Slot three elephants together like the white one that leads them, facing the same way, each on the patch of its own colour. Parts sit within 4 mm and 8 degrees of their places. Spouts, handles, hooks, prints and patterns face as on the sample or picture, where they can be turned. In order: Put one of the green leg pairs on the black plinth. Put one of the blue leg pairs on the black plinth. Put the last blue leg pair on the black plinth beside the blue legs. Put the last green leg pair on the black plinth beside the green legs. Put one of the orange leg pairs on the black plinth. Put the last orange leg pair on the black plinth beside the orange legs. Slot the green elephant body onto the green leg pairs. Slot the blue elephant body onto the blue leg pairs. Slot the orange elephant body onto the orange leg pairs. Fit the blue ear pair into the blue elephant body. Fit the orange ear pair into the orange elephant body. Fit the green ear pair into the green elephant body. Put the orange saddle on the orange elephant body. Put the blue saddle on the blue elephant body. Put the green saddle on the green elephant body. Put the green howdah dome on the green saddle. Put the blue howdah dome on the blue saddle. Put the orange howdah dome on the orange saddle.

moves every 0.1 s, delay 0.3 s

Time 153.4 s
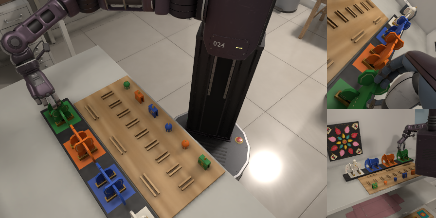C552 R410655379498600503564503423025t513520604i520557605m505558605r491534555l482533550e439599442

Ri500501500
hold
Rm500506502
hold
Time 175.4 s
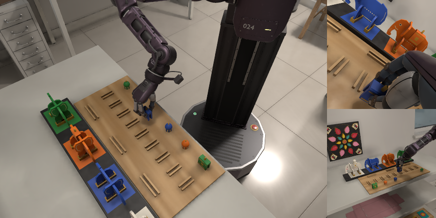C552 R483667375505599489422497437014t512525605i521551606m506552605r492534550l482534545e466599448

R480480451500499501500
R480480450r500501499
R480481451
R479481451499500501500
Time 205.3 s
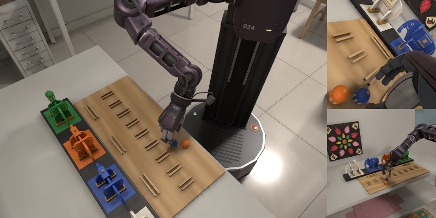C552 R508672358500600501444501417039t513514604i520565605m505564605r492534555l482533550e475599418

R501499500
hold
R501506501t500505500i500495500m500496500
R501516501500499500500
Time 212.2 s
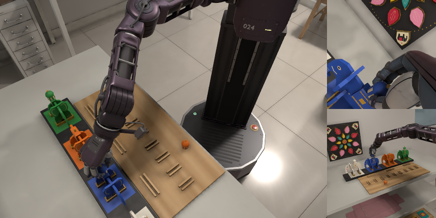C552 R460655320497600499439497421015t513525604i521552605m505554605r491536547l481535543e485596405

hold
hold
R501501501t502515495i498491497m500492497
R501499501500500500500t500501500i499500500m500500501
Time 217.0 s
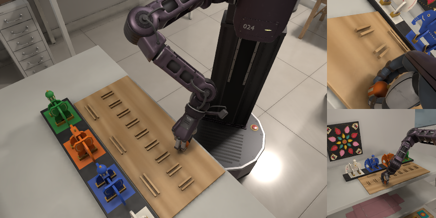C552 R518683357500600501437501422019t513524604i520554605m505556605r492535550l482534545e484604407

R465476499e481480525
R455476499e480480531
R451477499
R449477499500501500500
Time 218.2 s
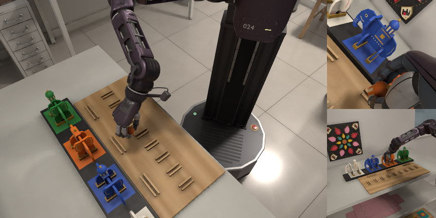C552 R470659354501600501436501423019t513524604i520554605m505556605r492535550l482534545e469592435

R450478499e501493500
R450482499
R453487498
R465498499
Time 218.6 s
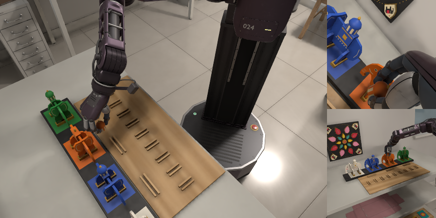C552 R449650353501600502436502423019t513524604i520554605m505556605r492535550l482534545e468590437

R479508500
R491509500
hold
hold
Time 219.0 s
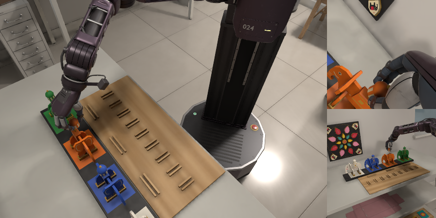C552 R434649353501600502437502423019t513524604i520554605m505556605r492535550l482534545e469591433

hold
R502502501500498503500
R503505501501496504500
R503506501501496504500
R502505500
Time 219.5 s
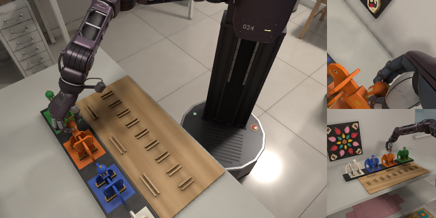C552 R433650353500600501437501423019t513524604i520554605m505556605r492535550l482534545e469592433

R502504500
R501503500
hold
R501500501
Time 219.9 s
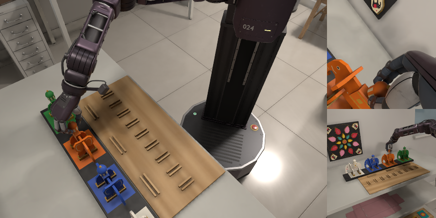C552 R434653353496600502440500420019t513524604i520554605m505556605r492535550l482534545e469593433

hold
hold
Rt500507499i499497500m500496499
Rt501517495i499492498m499492497
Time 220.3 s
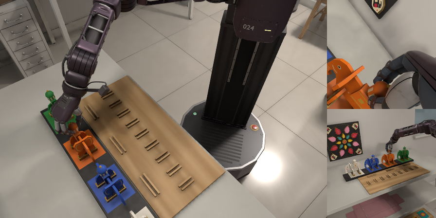C552 R434653353496600502440499420019t513524604i520554605m505556605r492535550l482534545e469593433

Rt502527489i498486495m499487494r500500499
Rt503529487i498485495m499486494r500501498l500500499
Rt503529487i498484495m500485494
R501502501i498484494r500501498l500501499
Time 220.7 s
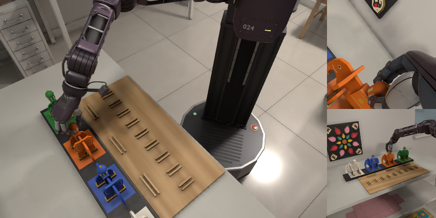C552 R434653353496600502440499420017t513526604i520554605m505555605r492535550l482534545e469593433

R501504501500500499500m500485493l500501499
R501506502
R501507502
R501506502501500500500
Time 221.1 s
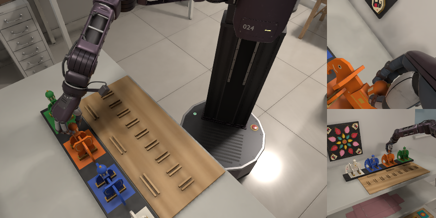C552 R434654353496600502440499420015t513526604i521553605m506555605r492536548l482535544e469593433

R500505502
hold
hold
R501501501t503523491i497490497m499489496
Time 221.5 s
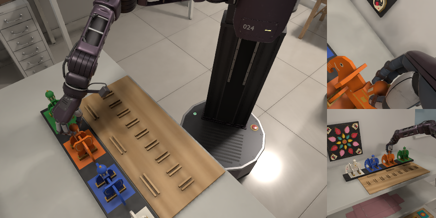C552 R434655353497600502440500420015t512526604i522552605m506555605r492536547l482535543e469594433

R502500501t501508498i499496499m500496499
R502499500t500499500i500501500m500501500
Rt500497500i501503500m500503500
Rt500495500i500505500m500505500
R501498501t500485500i500515500m500514500r500500501l500498502
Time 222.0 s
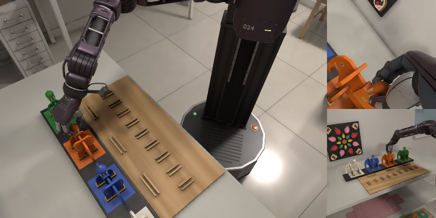C552 R434655353497600503440500420017t512525604i522553605m505556605r492536547l482535543e469594433

R501486501t500487500i499512500m500510500r500498505l500499502
R502473502t500492500i498507500m500505500r500499504l500499504
R509461506t500498500e498483514
R516455512r500500502
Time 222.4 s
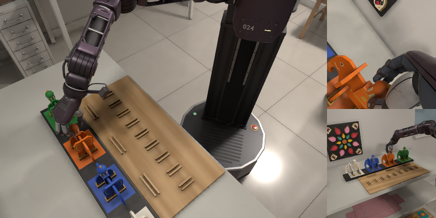C552 R434655353497600503440501420037t512515604i522564605m505566605r492536548l482534544e469593433

R526456521l500500501
R534462527r500500502l500500501
R538468530l500500501
R535473528500500500500r500500502l500500501
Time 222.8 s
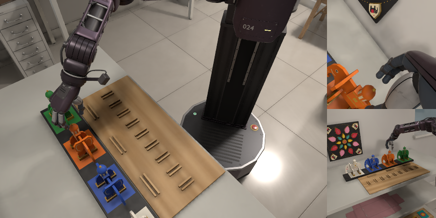C552 R437640356497600503440500420045t512511604i520567605m505568605r492535552l482534547e468587441

R523482519
R511492508l501500501
Rr500499501l501499501
hold
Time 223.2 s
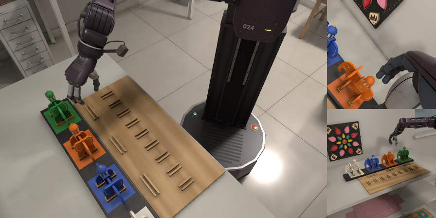C552 R450628367497600502440499420045t512511604i520567605m505568605r492535554l481534549e466587453

hold
hold
hold
hold
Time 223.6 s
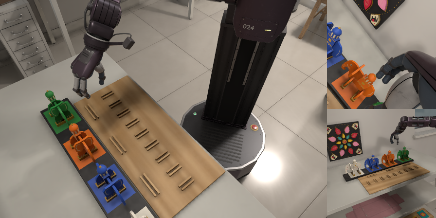C552 R452627368497600502440500420045t512511604i520567605m505568605r492534556l482533550e466587453

hold
hold
hold
hold
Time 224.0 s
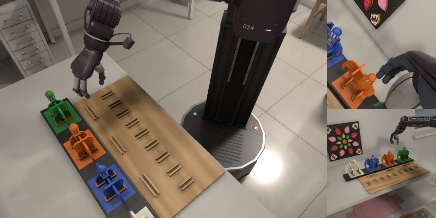C552 R452627368497600503440500420045t512511604i520567605m505568605r492534556l482533550e466587453

hold
hold
hold
hold
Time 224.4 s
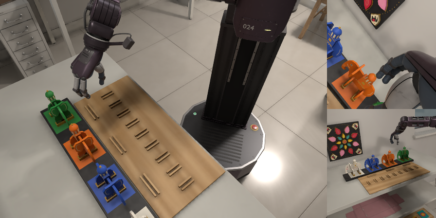C552 R452627368497600503440500420045t512511604i520567605m505568605r492534556l482533550e466587453

done
